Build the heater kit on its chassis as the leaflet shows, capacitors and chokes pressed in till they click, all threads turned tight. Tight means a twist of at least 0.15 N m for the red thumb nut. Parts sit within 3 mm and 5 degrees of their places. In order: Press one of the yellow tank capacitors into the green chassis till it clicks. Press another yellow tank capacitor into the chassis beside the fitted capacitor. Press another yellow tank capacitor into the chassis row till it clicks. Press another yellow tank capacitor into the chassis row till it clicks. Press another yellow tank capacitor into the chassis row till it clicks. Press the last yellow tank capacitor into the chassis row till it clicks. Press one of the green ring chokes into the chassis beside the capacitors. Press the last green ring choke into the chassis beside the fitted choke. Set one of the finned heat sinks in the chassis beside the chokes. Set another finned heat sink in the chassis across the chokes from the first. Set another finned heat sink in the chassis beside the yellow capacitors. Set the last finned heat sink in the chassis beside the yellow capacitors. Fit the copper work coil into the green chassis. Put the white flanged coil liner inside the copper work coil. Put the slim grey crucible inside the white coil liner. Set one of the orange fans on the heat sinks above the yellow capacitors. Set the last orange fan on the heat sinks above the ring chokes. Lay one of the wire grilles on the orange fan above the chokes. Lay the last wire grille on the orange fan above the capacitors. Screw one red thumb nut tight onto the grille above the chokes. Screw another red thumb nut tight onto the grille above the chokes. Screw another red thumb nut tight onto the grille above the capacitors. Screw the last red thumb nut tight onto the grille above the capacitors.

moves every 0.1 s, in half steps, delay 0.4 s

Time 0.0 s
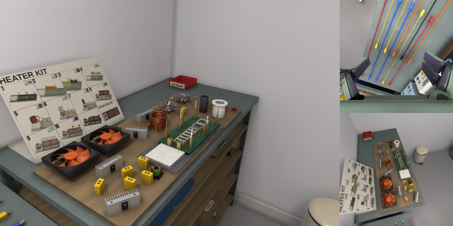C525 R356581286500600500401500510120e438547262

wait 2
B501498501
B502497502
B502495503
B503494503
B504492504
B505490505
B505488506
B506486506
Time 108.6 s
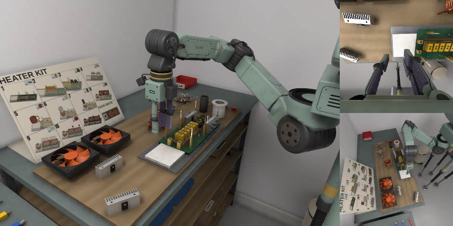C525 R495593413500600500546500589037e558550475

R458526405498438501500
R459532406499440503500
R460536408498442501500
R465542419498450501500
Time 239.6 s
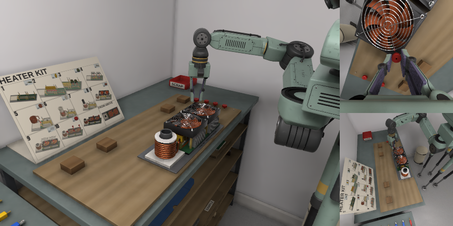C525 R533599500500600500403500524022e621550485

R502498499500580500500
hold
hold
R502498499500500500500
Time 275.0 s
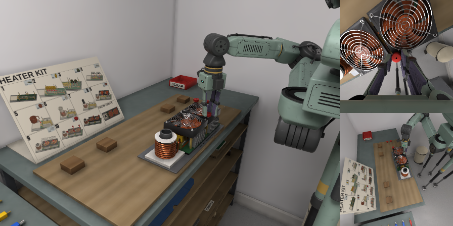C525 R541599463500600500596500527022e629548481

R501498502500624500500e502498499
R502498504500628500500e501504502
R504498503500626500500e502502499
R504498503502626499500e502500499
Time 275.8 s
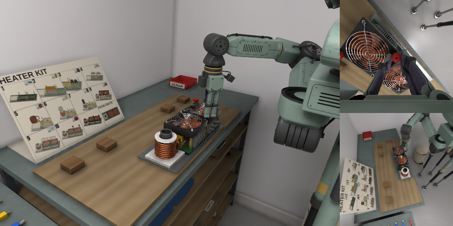C525 R541599463500600500505500400022e629549482

R504498500499628498500e503492496
R504498498499628498500e500498500
R504498498500626500500e499506503
R504498498500628500500e499500498
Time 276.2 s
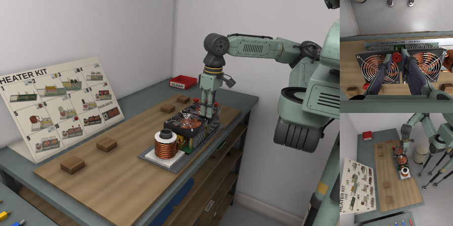C525 R541599464500600500425500433022e629548481

R503498496500628500500e501496497
R503498496500620500500e498502501
R501498497500576500500
R501498497500530500500
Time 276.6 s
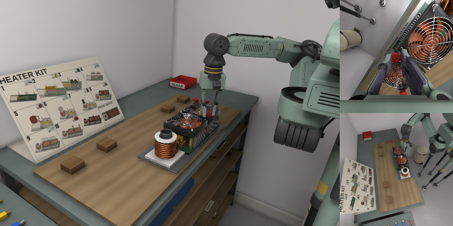C525 R541599464500600500401500517022e629548481

hold
R501498497500500500500
hold
R501498497500498500510
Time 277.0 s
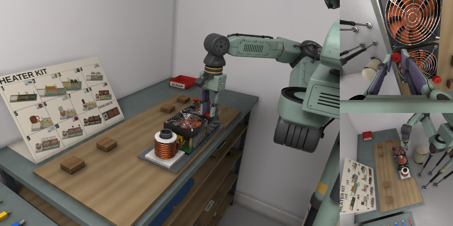C525 R541599464500600500434500575022e629548481

R501498497500490500508
R501498497500480500500
R500500500500456500500
R501502502499432498500
R501500502499406498500
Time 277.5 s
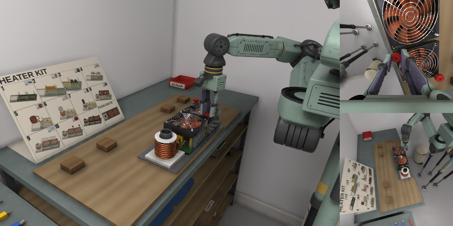C525 R541599464500600500434500575023e629548481

R500500500500390500500e489536519
R500500500500380500500e496514506
R501500502500378500500e502498499
R501500502500378500500e499498498
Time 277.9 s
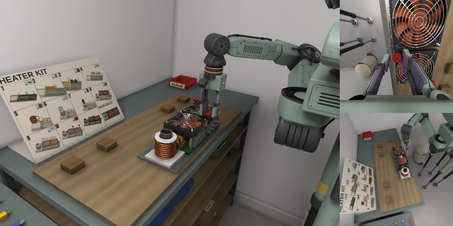C525 R541599463500600500411500546030e627556486

R498500501500378500500e501494497
R500500500500378500500e499498498
R498500501500378500500e499504503
R498500501500378500500e498500501
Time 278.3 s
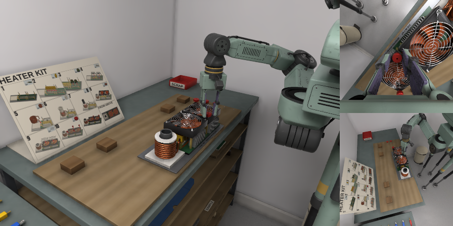C525 R541599464500600500406500465030e626558486

R498500501500378500500e498498501
R500500500500378500500e496504502
R500500500500378500500e499504503
R499500498500376500500e499496498
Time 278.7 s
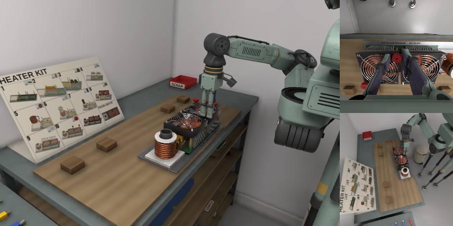C525 R541599464500600500467500406030e626558486

R499500498500374500500e500498500
R499500498500374500500e496504502
R500500500500378500500e498500501
R500500500500376500500e505490496
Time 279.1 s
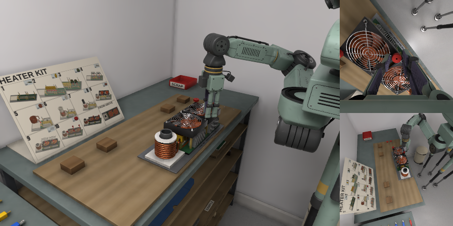C525 R541599464500600500549500413030e626558487

R500500500500376500500e503492496
R499500498500376500500e498502501
R500500500500376500500e498502501
R502500499500378500500e502500499
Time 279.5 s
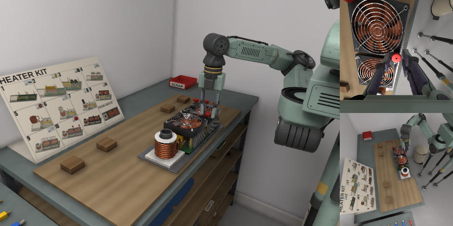C525 R541599464500600500598500483030e626558486

R502500499500378500500e499508503
R500500500500376500500e490526511
R500500500500384500500e493518508
R500500500500424500500e499506503
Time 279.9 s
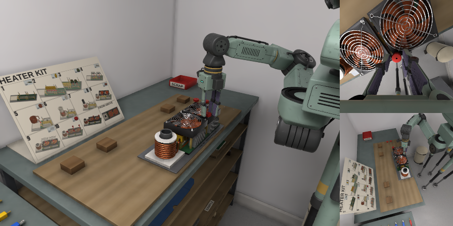C525 R541599463500600500577500564030e626558486

R502500499500470500500
hold
hold
R500500500500510500483
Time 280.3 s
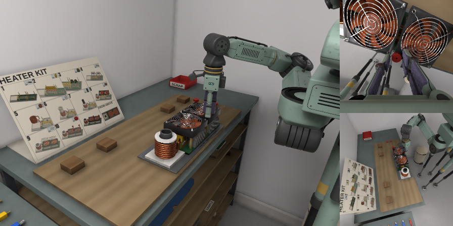C525 R541599463500600500505500600030e625561488

R500500500500520500500
R500500500500544500500e510474489
R500500500500566500500e513458480
R499500498500594500500e517442472
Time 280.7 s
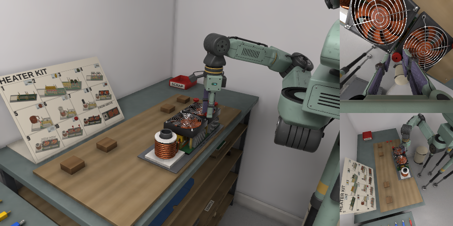C525 R541599463500600500499500600030e625561488

R500500500500612500500
R498500501500622500500e507468483
R498500501500624500500e501494497
R498500501500624500500e497506504
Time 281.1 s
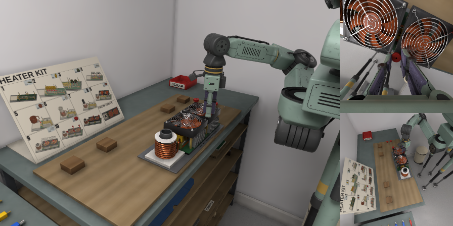C525 R541599463500600500534500594022e628553484

R498500501500622500500e499496498
R499500503500622500500e500498500
R499500503500624500500e501502502
R501500502500622500500e499506503
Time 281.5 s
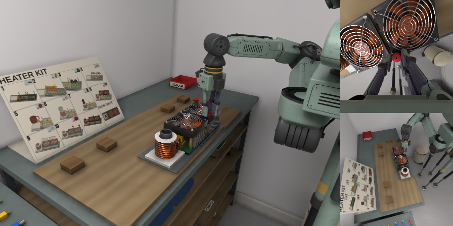C525 R541599463500600500594500535022e628549482

R501498502500622500500e501498497
R502498504500622500500e501498497
R502498504500624500500e500502500
R504498503500626500500e499506503
